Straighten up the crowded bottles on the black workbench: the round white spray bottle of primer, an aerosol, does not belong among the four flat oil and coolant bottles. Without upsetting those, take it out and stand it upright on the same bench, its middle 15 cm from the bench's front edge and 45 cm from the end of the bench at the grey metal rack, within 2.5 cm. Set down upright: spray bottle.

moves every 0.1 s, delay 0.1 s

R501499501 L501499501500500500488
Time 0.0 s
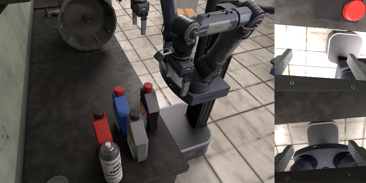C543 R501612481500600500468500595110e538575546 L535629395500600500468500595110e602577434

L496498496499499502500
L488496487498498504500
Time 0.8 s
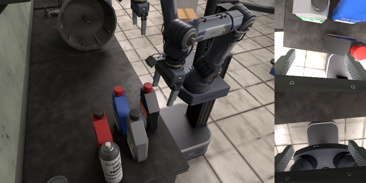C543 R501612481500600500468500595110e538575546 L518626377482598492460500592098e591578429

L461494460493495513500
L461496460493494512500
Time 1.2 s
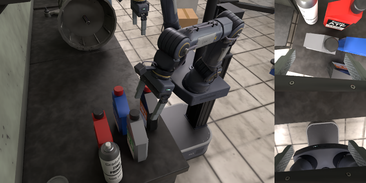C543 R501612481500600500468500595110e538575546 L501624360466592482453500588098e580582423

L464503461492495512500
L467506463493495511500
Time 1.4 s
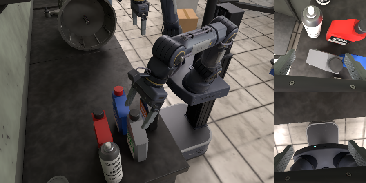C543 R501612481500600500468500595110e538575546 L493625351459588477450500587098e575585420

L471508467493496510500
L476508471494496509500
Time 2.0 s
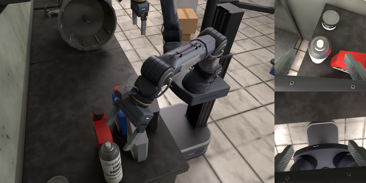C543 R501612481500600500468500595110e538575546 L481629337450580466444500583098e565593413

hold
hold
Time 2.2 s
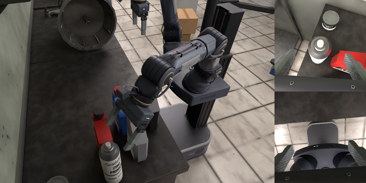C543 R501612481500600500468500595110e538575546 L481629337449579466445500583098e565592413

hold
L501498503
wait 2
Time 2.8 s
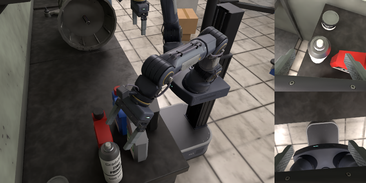C543 R501612481500600500468500595110e538575546 L481628338449579466445500583098e566592413

L493522496
L490532493
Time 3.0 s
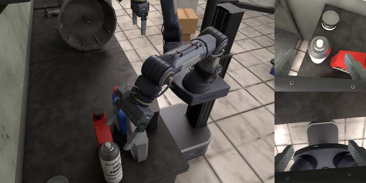C543 R501612481500600500468500595110e538575546 L481629337449579466445500583098e565592413

L489533491
L487531491
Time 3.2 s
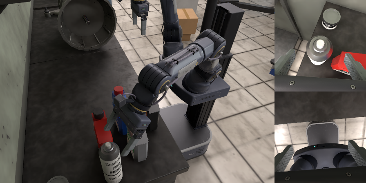C543 R501612481500600500468500595110e538575546 L478636336449579466445500583098e563594411

L486527491
L487521493
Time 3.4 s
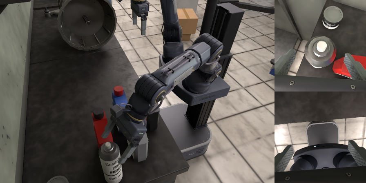C543 R501612481500600500468500595110e538575546 L476643334449580467445500583098e561598409

L491517495
L496509498
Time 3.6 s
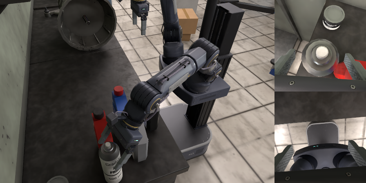C543 R501612481500600500468500595110e538575546 L473648332449580467445500583098e558601407

hold
hold
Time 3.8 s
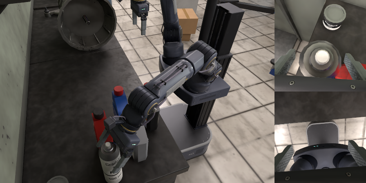C543 R501612481500600500468500595110e538575546 L471651331449579466445500583098e557602406

L501498501
L501498501500500500460
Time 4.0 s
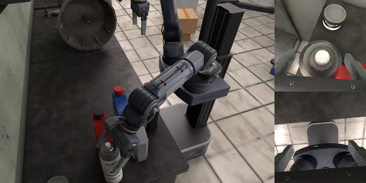C543 R501612481500600500468500595110e538575547 L472651331449579466445500583098e557602406

L501499501500500500460
L501499501500500500460
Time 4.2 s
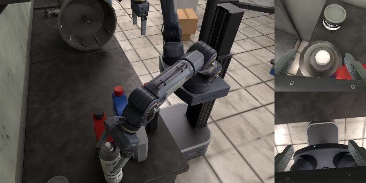C543 R501612481500600500468500595110e538575546 L472651331449579466445500583096e557602406

L500499501499500500460
L500498502499500500460
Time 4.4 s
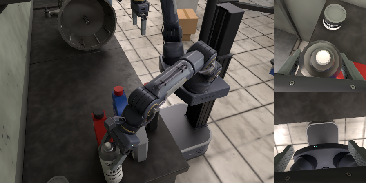C543 R501612481500600500468500595110e538575546 L472651331449579466445500583067e557603406

L501498502500500500490
L501497501500500500490
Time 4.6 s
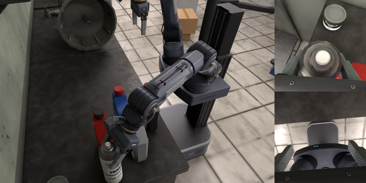C543 R501612481500600500468500595110e538575546 L471651331449579466445500583065e557602407

L501491501500500500490
L501483502
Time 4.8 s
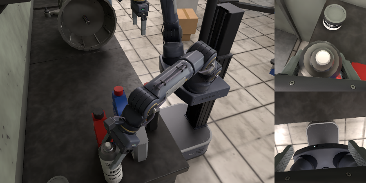C543 R501612481500600500468500595110e538575546 L471651331450580466445500583065e557602406

L500473502
R501499502 L501468502
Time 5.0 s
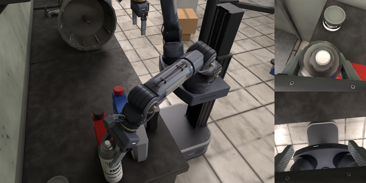C543 R501612481500600500468500595110e538575546 L472648331450580466445500583065e556603407

L501468502
L501473502
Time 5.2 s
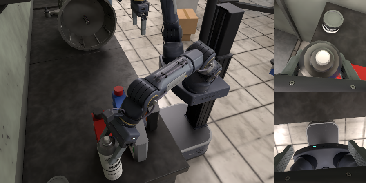C543 R501612481500600500468500595110e538575547 L472641331450580466445500583065e556603407

L500483502
hold
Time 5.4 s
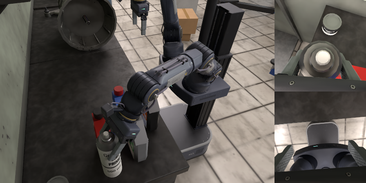C543 R501612481500600500468500595110e538575547 L472636331450580466445500583065e555603407

hold
hold
hold
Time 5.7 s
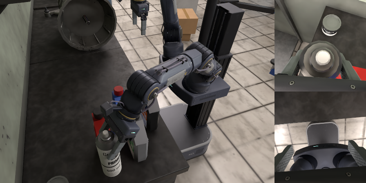C543 R501612481500600500468500595110e538575546 L471636331450579466445500583065e554604407

hold
L487497500498499503500
L472497500496499506500
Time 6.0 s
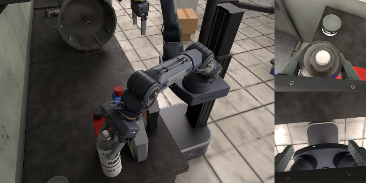C543 R501612481500600500468500595110e538575546 L471636331450579466445500583065e554604407

L458497506495499508500
L454497514495500507500
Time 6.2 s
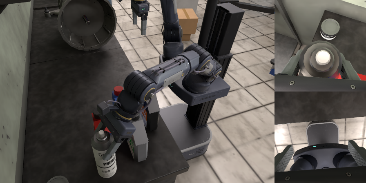C543 R501612481500600500468500595110e538575547 L466636330447577464444500583065e551606407

L455498529497501505500
L459501542499502501500
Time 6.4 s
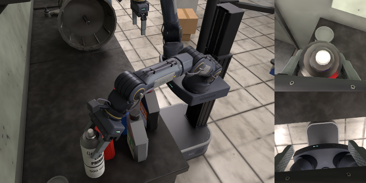C543 R501612481500600500468500595110e538575546 L457636332443573461444500583065e546609408

L467501549501503498500
L471502555503504496500
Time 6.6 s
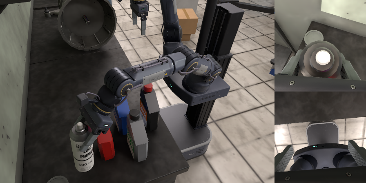C543 R501612481500600500468500595110e538575547 L448636340442572461444500583065e542609412

L476502556503505496500
L480499559502506496500
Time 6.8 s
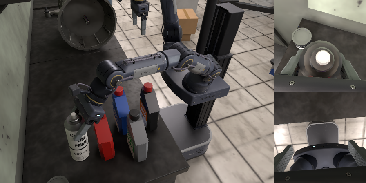C543 R501612481500600500468500595110e538575547 L442637351443574464447500585065e539609416

L492497559502505497500
L502498561502505497500
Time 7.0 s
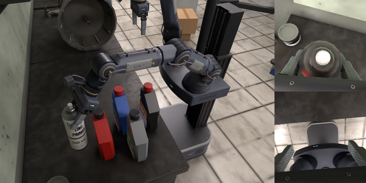C543 R501612481500600500468500595110e538575546 L437638362444576468450500587065e537606421

L515499559501505498500
L523500557501505499500
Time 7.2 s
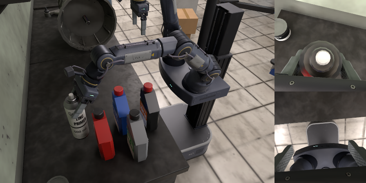C543 R501612481500600500468500595110e538575546 L437638375444578470453500588065e541599426

L529501554501505499500
L531502554501505499500
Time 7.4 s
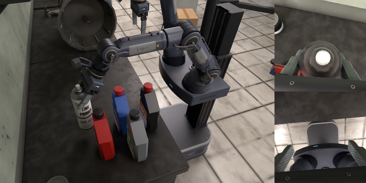C543 R501612481500600500468500595110e538575546 L441638386444578473456500590065e548591430

L531502553500505499500
L531502552500505499500
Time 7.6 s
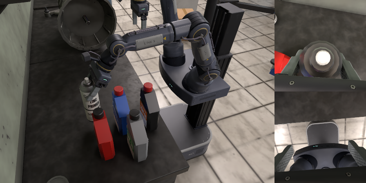C543 R501612481500600500468500595110e538575546 L448639397443578475460500591065e556585434

L532502552500505499500
L531502548501504499500
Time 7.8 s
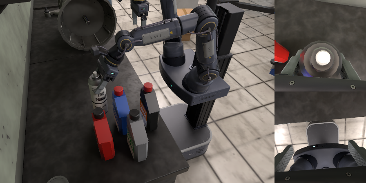C543 R501612481500600500468500595110e538575546 L454640408443579477463500593065e564581437

L530503543501504500500
L527505538500504500500
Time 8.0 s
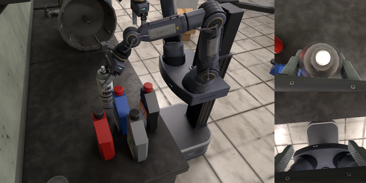C543 R501612481500600500468500595110e538575546 L460641417442579479466500594065e571578438

L524508532500503500500
L520510527500502499500
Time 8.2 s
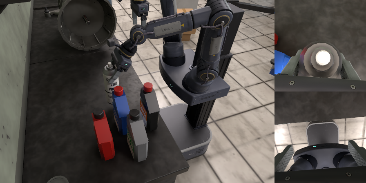C543 R501612481500600500468500595110e538575546 L466642425442579480468500595065e577576439

L516513520500502499500
L512514514
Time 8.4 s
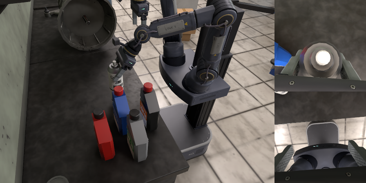C543 R501612481500600500468500595110e538575546 L470644431442579481470500595065e580576440

L507513508500501500500
L503510505
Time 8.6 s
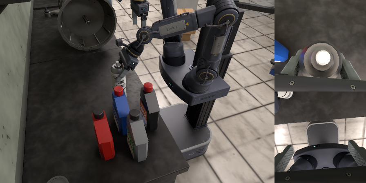C543 R501612481500600500468500595110e538575546 L473648433442579482471500596065e581576440

L502506502
hold
